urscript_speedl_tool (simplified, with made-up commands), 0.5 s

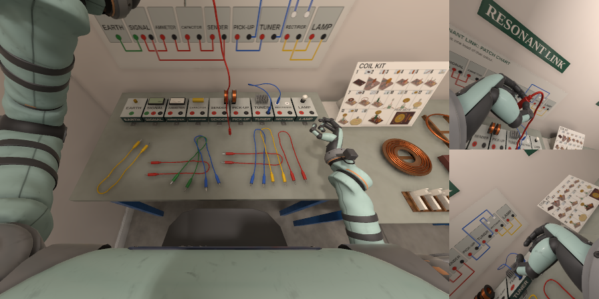R 297 380 327, -64 1 77, 77 0 64, 11, tips 14 23 91, 14 57 91, 5 36 62. L -57 71 371, 95 17 26, 26 0 -97, 0, tips 14 -30 90, 16 -46 91, 5 -38 53. Base. Head 0 55. Camera 578, 0 86 50, 100 0 0

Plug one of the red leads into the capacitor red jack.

right: speedl(in_tool([0.000, 0.000, 0.000, 0.00, 0.00, 0.00]), a=5)
right: rq_move(219)
right: set_thumb([0.000, 0.000, 0.000])
right: set_index([0.000, 0.000, 0.000])
right: set_middle([0.000, 0.000, 0.000])
left: speedl(in_tool([0.000, 0.000, 0.000, 0.00, 0.00, 0.00]), a=5)
left: rq_move(255)
left: set_thumb([0.000, 0.000, 0.000])
left: set_index([0.000, 0.000, 0.000])
left: set_middle([0.000, 0.000, 0.000])
set_base([0.000, 0.000, 0.000])
set_head([0.00, 0.00])
